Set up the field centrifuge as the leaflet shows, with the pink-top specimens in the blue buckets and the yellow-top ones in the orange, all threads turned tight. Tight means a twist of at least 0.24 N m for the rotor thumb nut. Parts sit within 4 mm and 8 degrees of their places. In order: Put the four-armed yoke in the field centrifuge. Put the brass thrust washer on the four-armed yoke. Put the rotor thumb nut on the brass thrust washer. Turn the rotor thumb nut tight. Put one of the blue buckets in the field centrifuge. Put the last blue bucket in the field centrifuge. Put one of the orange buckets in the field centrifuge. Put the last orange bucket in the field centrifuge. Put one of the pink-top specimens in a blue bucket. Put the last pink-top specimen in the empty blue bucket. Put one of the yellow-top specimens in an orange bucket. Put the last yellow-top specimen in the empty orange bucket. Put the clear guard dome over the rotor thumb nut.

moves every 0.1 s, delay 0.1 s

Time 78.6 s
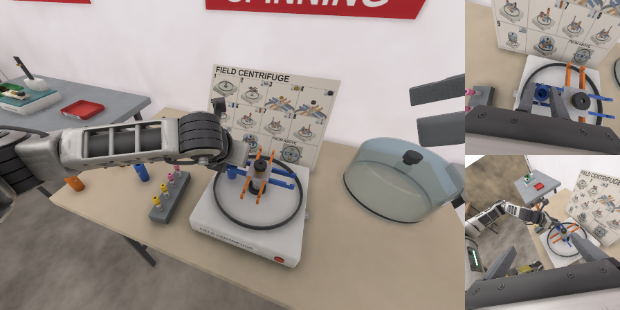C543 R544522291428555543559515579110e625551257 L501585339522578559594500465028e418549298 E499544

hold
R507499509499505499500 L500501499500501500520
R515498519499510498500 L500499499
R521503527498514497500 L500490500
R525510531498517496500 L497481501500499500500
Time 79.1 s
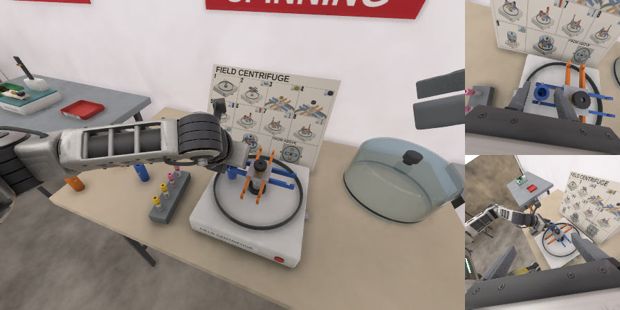C543 R550523298436557551570515570110e626548255 L501584339523578559593500464048e417548298 E499544

R527512532498518496500 L484480502501497500500
R527512532498518496500 L470484504502496500500
R527512532498518496500 L460495505502495500500
R527512533498518496500 L457505505501494500500
R527513532498519496500 L456510505501493499500
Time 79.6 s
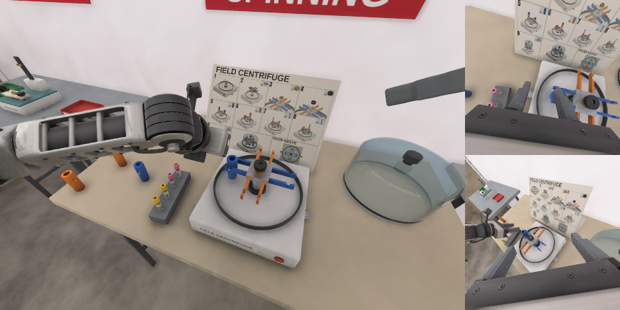C543 R563529314458563565588512546110e627547251 L487578340518576562596501471048e408546295 E499544

R527512531498519496500 L456509505502493499500e467499475
R526511530498517497500e504476494 L458509505502494500500
R526511529498517497500e500489507 L460508505502494500500
R527513529498517496500 L459510505501494500500
R526516530498517496500 L457510505501494500500
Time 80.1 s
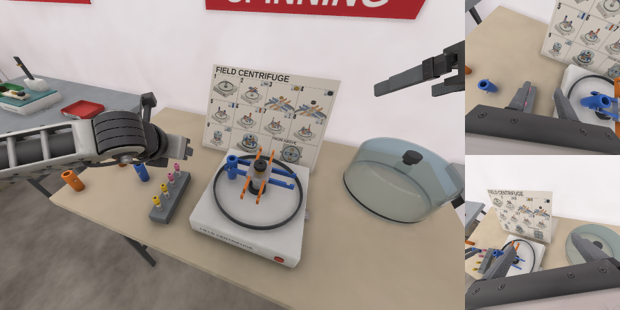C543 R578536331486568572599507513110e629537249 L464583343511574566598500483048e392546281 E499544

R525524529498517496500 L456509505502494500500
R524532526498516497500 L456509504502494500500
R519538520499513497500 L456509504502494500500
R513542514499509498500 L456509505502494500500
R506539507500505499500 L461508505501494500500
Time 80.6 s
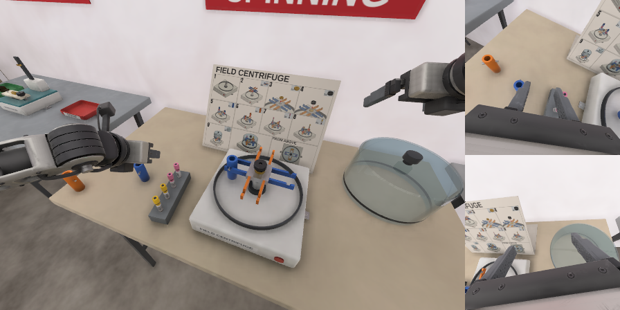C543 R590552345510571570599500485110e626545257 L439588345504572569600500494048e380545265 E499544

R502533502 L468506504501495500500
R500520500 L481504502501497500500
R500507500 L493501500
hold
hold
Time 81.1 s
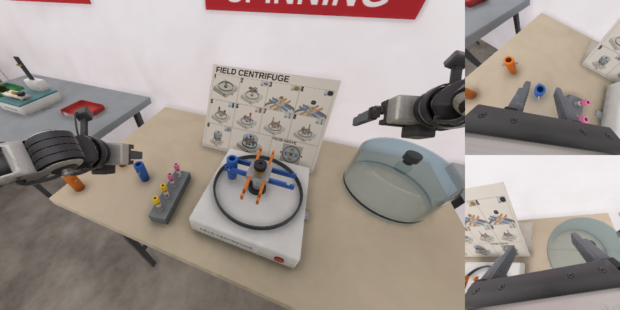C543 R591564346513570570598500482110e627547254 L428590347500571571600500500048e377543257 E499544

L500510506e503502506
L500520512e505505510
L500524512
L501523509
L501521504
